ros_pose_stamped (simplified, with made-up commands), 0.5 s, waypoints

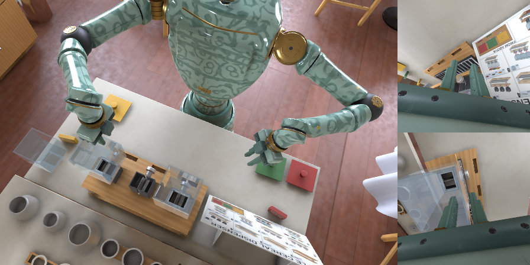R 555 -191 349, 0 -1 -100, -100 0 0, 24. L 395 265 259, 24 -34 -91, 82 57 0, 24. Base. Camera 790 166 1153, -42 -10 -90, -38 92 7
right_pose: {position: {x: 0.5552, y: -0.1905, z: 0.3486}, orientation: {x: 0.706, y: -0.708, z: 0.004, w: 0.002}}
right_gripper: {position: 0.0237}
left_pose: {position: {x: 0.3948, y: 0.2645, z: 0.2586}, orientation: {x: 0.452, y: 0.866, z: -0.097, w: 0.189}}
left_gripper: {position: 0.0237}
base: {forward: 0.0000, left: 0.0000, turn_left: 0.000}

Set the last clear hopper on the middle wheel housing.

right_pose: {position: {x: 0.5612, y: -0.2586, z: 0.3743}, orientation: {x: 0.706, y: -0.709, z: 0.004, w: 0.003}}
left_pose: {position: {x: 0.3947, y: 0.2646, z: 0.2585}, orientation: {x: 0.452, y: 0.866, z: -0.097, w: 0.189}}
base: {forward: 0.0001, left: 0.0000, turn_left: 0.000}
